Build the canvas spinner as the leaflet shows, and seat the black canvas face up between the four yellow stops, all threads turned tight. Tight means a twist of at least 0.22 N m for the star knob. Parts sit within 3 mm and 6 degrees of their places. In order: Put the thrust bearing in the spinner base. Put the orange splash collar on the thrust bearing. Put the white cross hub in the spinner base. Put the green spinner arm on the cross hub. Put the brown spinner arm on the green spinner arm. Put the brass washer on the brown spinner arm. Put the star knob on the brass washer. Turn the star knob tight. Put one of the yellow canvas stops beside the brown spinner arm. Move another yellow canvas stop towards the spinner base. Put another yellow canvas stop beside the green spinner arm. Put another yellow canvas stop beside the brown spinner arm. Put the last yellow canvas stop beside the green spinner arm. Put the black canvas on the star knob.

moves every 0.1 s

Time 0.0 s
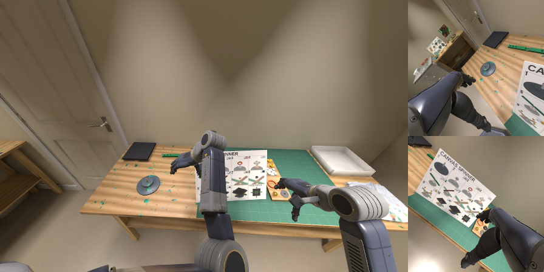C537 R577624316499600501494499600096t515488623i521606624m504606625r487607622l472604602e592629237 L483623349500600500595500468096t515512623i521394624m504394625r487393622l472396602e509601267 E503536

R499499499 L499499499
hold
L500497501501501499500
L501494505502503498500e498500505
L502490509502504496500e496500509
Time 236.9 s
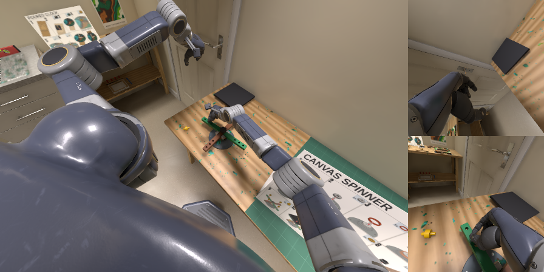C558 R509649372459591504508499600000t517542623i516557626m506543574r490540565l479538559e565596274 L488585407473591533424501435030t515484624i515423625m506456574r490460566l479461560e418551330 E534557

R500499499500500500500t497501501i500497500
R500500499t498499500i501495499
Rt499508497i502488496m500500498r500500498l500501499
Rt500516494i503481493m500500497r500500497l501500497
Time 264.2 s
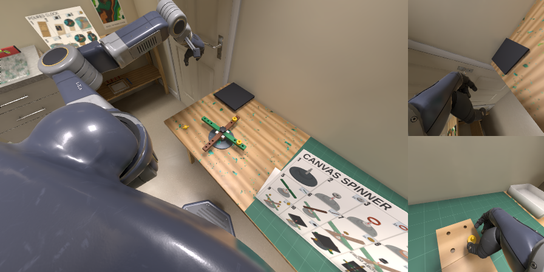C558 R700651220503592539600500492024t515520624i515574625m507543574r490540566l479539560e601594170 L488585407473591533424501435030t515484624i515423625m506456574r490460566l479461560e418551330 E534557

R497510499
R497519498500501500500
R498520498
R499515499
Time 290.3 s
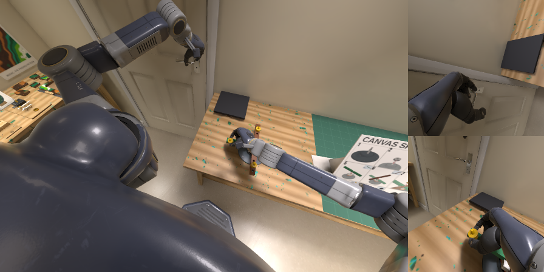C558 R535643334457588519510483598009t515530624i515565625m506545563r490543556l478541551e611584248 L488586407474591533424501435030t515484624i515423625m506456574r490460566l479461560e418551330 E534557

R512495507496509515500t501519493
R512496506496509515500
R512497506496509515500
R511500505496508514500
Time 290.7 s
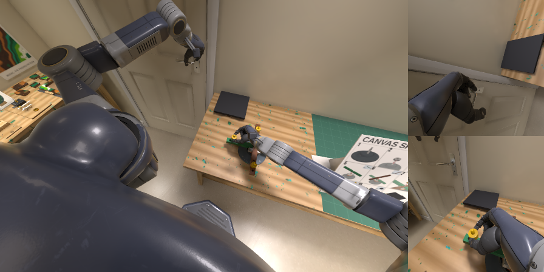C558 R540641338441578521526494596009t515531624i515565625m506545563r490543556l478541551e613584244 L488586407473591533424501435030t515484624i515423625m506456574r490460566l479461560e418551330 E534557

R509506504497507512500
R506507502498505508500
R503503500
hold
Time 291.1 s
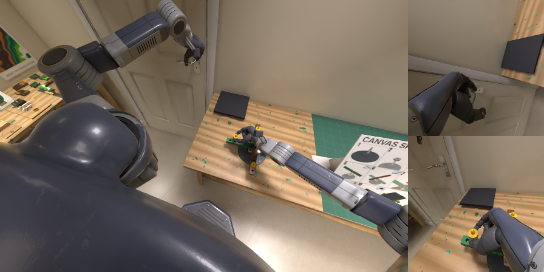C558 R542644339435572523532499595009t515531624i515565625m506545563r490543556l478541551e613586242 L488586407473591533424501435030t515484624i515423625m506456574r490460566l479461560e418551330 E534557

R500499498500500500500
hold
hold
R500500499
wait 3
R500500495
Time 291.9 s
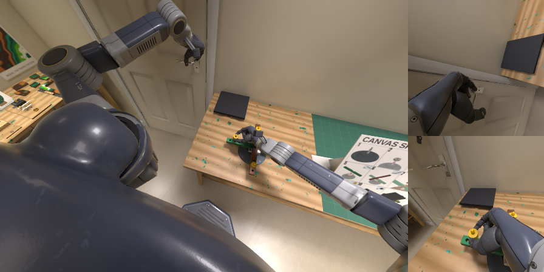C558 R542644339435572523532500595009t515531624i515565625m506545563r490543556l478541551e613586242 L488586407473591533424501435030t515484624i515423625m506456574r490460566l479461560e418551330 E534557

R500501492
R500503494 L500499498
R500504497
R500504498
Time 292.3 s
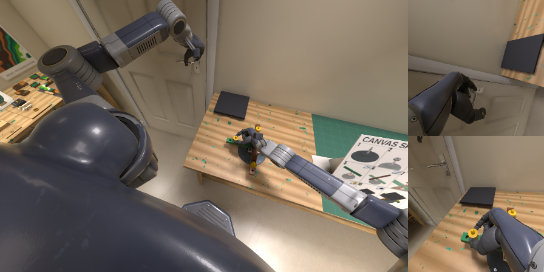C558 R542645338435572523532500595009t515531624i515565625m506545563r490543556l478541551e613588240 L488586407473591533424501435030t515484624i515423625m506456574r490460566l479461560e418551330 E534557

R500503499
R501503499
R500503499
hold
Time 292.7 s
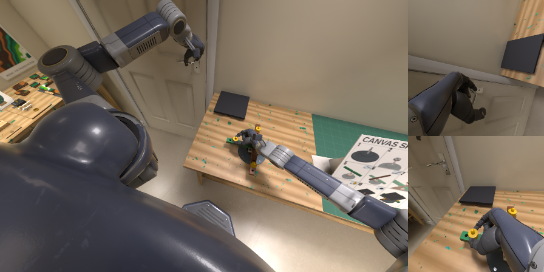C558 R542647338435572523532500595009t515531624i515565625m506545563r490543556l478541551e612589240 L488586407473591533424501435030t515484624i515423625m506456574r490460566l479461560e418551330 E534557

hold
R500499498
hold
hold
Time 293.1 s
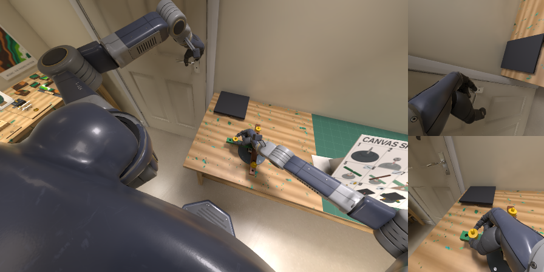C558 R542647337435572523532500595009t515531624i515565625m506545563r490543556l478541551e612590240 L488586407473591533424501435030t515484624i515423625m506456574r490460566l479461560e418551330 E534557

hold
R500504499
R500507499
R500505498
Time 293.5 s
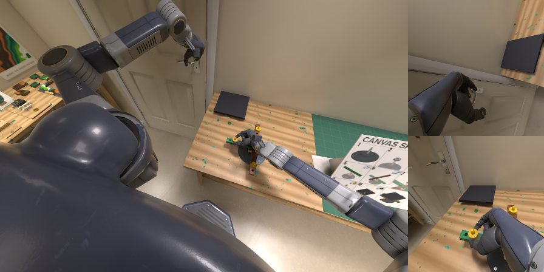C558 R542648338435572523532500595009t515531624i515565625m506545563r490543556l478541551e612591240 L488586407473591533424501435030t515484624i515423625m506456574r490460566l479461560e418551330 E534557

hold
hold
hold
hold
R501499501
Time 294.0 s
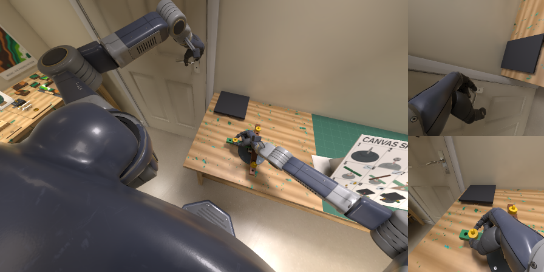C558 R542649337435572523532500595009t514531624i515565625m506545563r490543556l478541551e611591240 L488586407473591533424501435030t515484624i515423625m506456574r490460566l479461560e418551330 E534557

R501499502
R501500501
hold
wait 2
Lt499501500i500498500m500500501
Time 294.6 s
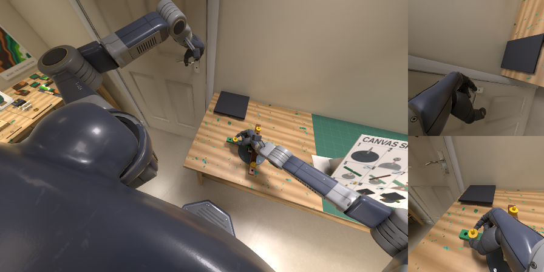C558 R542649338435572523532500595009t514530624i515565625m506545563r490543556l478541551e611590241 L488586407473591533424501435030t515484624i515423625m506456574r490460566l479461560e418551330 E534557

Lt499507501i502491501m499500512
Lt500517501i504485501m499486535
Lt500523500i505478500m499463547
Lt500521498i504484499m500443537
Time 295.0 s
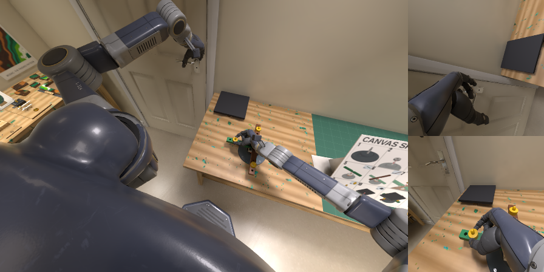C558 R542649338435572523532500595009t514530624i515565625m506545563r490543556l478541551e611590241 L488586407473591533424501435071t515504625i519402626m505434618r490460566l479461560e418551330 E534557

Li505488498m501457516
Lm501473502
Lm501488499
hold
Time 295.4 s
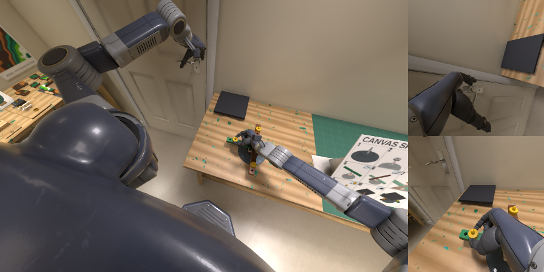C558 R542649338435572523532500595009t514530624i515565625m506545563r490543556l478541551e611590241 L488586407473591533424501435096t515512623i523396625m506397625r490460566l479461560e418551330 E534557

hold
Rt501512497i502487496 L503504497501504503500t500490501i500506500m500507500
Rt500503499i500497499 L506509496502508506500t500484501i500512500m500512500
R500499499t500499500i500501500 L508512495502511508500t500486501i500512500m500512500
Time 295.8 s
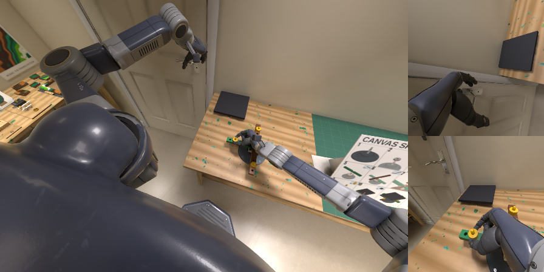C558 R542649338435572523532500595011t514529624i515566625m506545563r490543556l478541551e611590241 L489589406471588537419497442081t515500624i523405625m506403625r490460566l479461560e418552330 E534557

R500498499t500498500i500502500 L509514495502513509500t500494500i501505500m500505500
R500493498t500497500i500503500 L510515495502514509500t500498500i501504500m500505500
R500487498t500494500i500505500m500500501r500499501l500500501e505488503 L510515494503514509500t500496500i500503500m500501500
R500479499t500492500i500507500m500499506r500498504l500500503 L509516493503515510500t500491500i500504500m500503500r500500498l500499498
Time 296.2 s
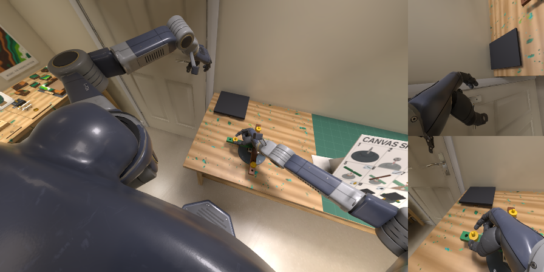C558 R542645338435572523532500595018t514525624i515571625m506545563r490543556l478541552e612588241 L493595405467582547409487460070t515495624i524411625m506408625r490460566l479461560e420554331 E534557

R500474499i500504500m500498507r500499503l500499503 L509516494503515510500t501500500i500501500m500502500r500500501l500499500e507501505
R500477499t501497500m500499507r500498506l501498505 L509516494502514510500t500503500r500500501
R500483498t501499500m500500506r500500504l500499503 L509515494502514509500i500499500r500500501l500500501
R500491498r500500504l500500503 L509516494503514509500
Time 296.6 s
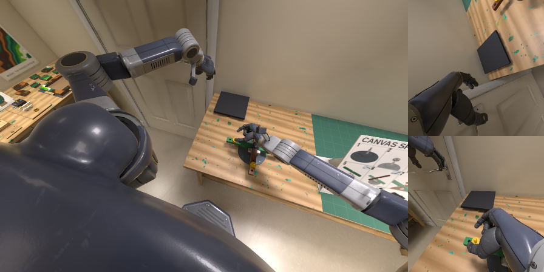C558 R542637338435572523532500595023t515520624i515574625m506543572r490541563l478540557e615582242 L497603403467575557406473480070t515496624i524411625m506410625r490460566l478460560e422555333 E534557

Rr500500502l500500502 L509516495503514510500
Rm500500501r500500502 L509515495503514510500
L509515494502514510500
Rr500500502l501500501 L509516494502514509500
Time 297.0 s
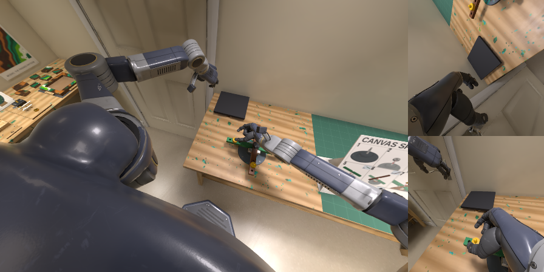C558 R542637338435572523532500595023t515520624i515574625m506543574r490541565l478540558e615581242 L501610402469568567409459500070t515496624i524411625m506410625r490460566l478460560e425557335 E534557

Rr500499501 L508516494503514509500e507501505
Rr500499501 L508516494503515510500e509500506
L508515495503515510500e510501506
Rl500499501 L508515495502514510500
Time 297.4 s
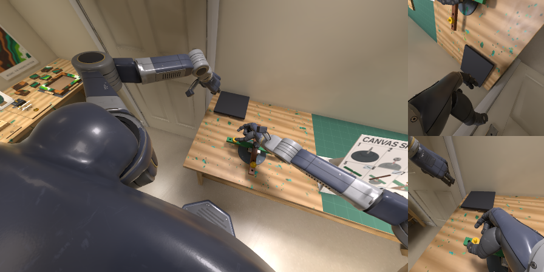C558 R542636338435572523532500595023t515520624i515574625m506543574r490540566l479540559e615581242 L505617400476561576418446517070t515496624i524411625m506410625r490460566l478460560e428557337 E534557

L508515495502514510500
L508516495503514509500
L508516494503514509500
L508516494502514510500
